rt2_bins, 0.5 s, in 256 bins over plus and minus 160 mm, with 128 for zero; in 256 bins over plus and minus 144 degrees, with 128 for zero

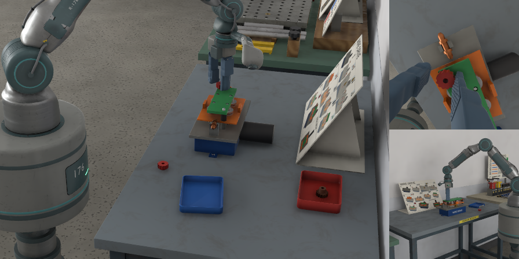R 503 340 144, 0 0 -100, 78 -62 0, 40. Base. Camera 867 -1450 941, -22 86 -46, 97 25 2

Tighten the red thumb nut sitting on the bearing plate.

0 133 132 128 128 128 154 141 128 128 128
